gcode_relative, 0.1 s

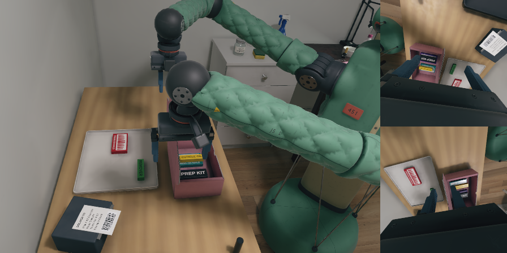R 664 -535 238, 6 6 -100, -78 62 -1, 34. L 865 -280 240, -5 -7 -100, 78 -62 1, 110. Base. Camera 1224 34 702, -61 -50 -61, -67 73 8

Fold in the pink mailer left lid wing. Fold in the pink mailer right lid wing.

G4 P0
